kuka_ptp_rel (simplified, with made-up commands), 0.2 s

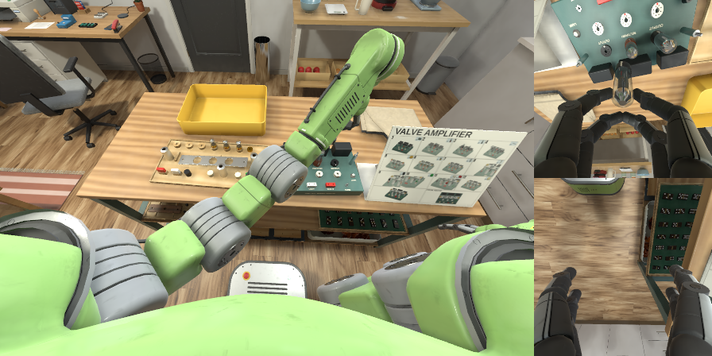R joints 71 -15 83 48 114 155 41, 217 -594 868, 0 0 -100, 100 3 0, 126, tips 18 -74 147, 18 74 147, -18 74 147, -18 -74 147. L joints -43 55 30 40 119 135 65, 588 -222 1039, 33 -8 -94, 23 97 0, 23, tips 18 19 146, 18 -20 146, -18 -5 142, -18 5 142. Torso joints 628. Base. Camera 101 -1 1459, 52 2 -86, 4 -100 0

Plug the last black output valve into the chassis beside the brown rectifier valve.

R: PTP_REL {A1 -0.03, A2 -0.11, A3 0.10, A4 0.05, A5 -0.05, A6 0.04, A7 -0.01}
L: PTP_REL {A1 -2.54, A2 4.18, A3 -7.71, A4 -0.98, A5 3.82, A6 -6.98, A7 7.70}
L: GRIP(7.6)
